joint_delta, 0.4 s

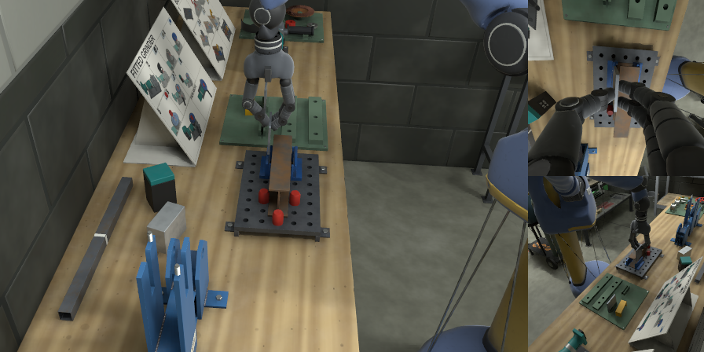R joints 0 124 -14 129 -58 21 -15, 461 -578 170, -4 4 -100, -81 58 6, 0, tips 0 -11 176, 15 10 178, -15 11 178. Torso joints 604. Camera 1110 359 868, -45 -66 -61, -84 54 3

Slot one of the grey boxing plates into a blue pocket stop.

R495495499501502491501500t500526486i500480491m500481491
